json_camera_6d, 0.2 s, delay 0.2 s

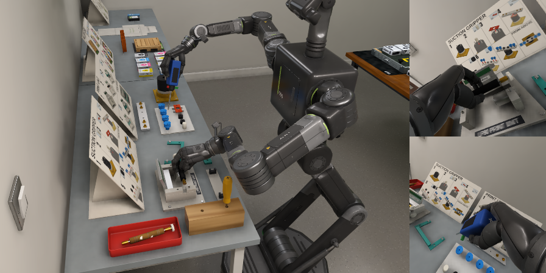R -141 -271 1636, -15 97 21, -87 -3 -49, 36, tips 16 20 124, 24 71 125, 7 71 125, -10 43 56, -22 42 51. L -89 119 1392, -43 74 51, 87 21 44, 15, tips 15 -32 124, 24 -61 125, 7 -62 125, -10 -42 56, -22 -42 51. Base. Camera 964, 2 -83 -55
{"right": {"position": [-0.141, -0.271, 1.636], "rotation": [0.465, 0.253, -0.848, -0.872, -0.034, -0.488], "gripper": 0.036, "thumb": [0.016, 0.020, 0.124], "index": [0.024, 0.071, 0.125], "middle": [0.007, 0.071, 0.125], "ring": [-0.010, 0.043, 0.056], "little": [-0.022, 0.042, 0.051]}, "left": {"position": [-0.089, 0.119, 1.392], "rotation": [-0.215, -0.640, 0.738, 0.875, 0.209, 0.437], "gripper": 0.015, "thumb": [0.015, -0.032, 0.124], "index": [0.024, -0.061, 0.125], "middle": [0.007, -0.062, 0.125], "ring": [-0.010, -0.042, 0.056], "little": [-0.022, -0.042, 0.051]}, "base": [0.000, 0.000, 0.000]}

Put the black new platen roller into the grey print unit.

{"right": {"position": [-0.140, -0.272, 1.635], "rotation": [0.466, 0.253, -0.848, -0.872, -0.034, -0.489], "gripper": 0.021, "thumb": [0.020, 0.059, 0.110], "index": [0.022, 0.050, 0.119], "middle": [0.006, 0.052, 0.117], "ring": [-0.010, 0.043, 0.056], "little": [-0.021, 0.041, 0.051]}, "left": {"position": [-0.090, 0.130, 1.400], "rotation": [-0.213, -0.642, 0.737, 0.873, 0.213, 0.438], "gripper": 0.001, "thumb": [0.016, -0.046, 0.119], "index": [0.023, -0.055, 0.123], "middle": [0.006, -0.055, 0.123], "ring": [-0.010, -0.041, 0.057], "little": [-0.021, -0.041, 0.052]}, "base": [0.000, 0.000, 0.000]}
